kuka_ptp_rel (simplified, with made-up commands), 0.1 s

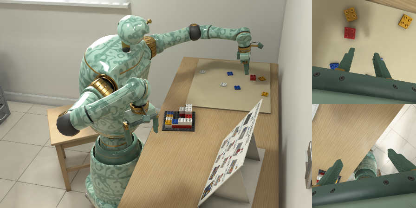R joints 152 79 -108 112 -130 148 -170, 404 -411 234, 1 0 -100, -55 -83 -1, 110. L joints 106 61 -85 73 -129 106 -12, 607 481 94, 16 5 -99, 17 -98 -2, 46. Torso joints 206. Base. Camera 971 -1417 1144, -37 74 -56, 91 42 -5

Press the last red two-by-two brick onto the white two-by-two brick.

L: PTP_REL {A1 -1.05, A2 -1.41, A3 0.41, A4 -5.34, A5 0.62, A6 -2.17, A7 -1.79}
